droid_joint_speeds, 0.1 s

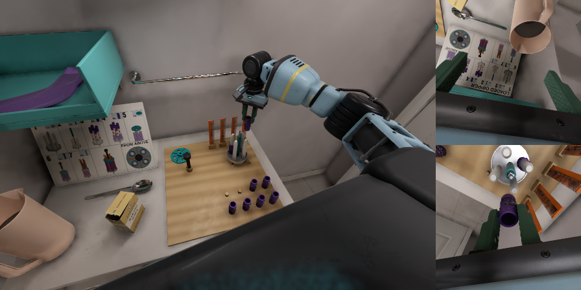R joints 84 40 -67 67 75 -98 78, 564 -350 231, 0 0 -100, 81 59 0, 25. L joints 96 76 -52 131 -88 103 -127, 356 348 431, 42 0 -91, 0 100 0, 110. Torso joints 515. Base. Camera 92 -30 642, 65 -26 -71, -37 -93 0

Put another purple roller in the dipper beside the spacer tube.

[-0.06, -0.03, 0.00, 0.05, -0.02, 0.04, 0.08, 0.81, 0.00, -0.01, 0.00, 0.00, 0.00, 0.00, 0.00, 0.00, 0.000, 0.000, 0.000, 0.00]
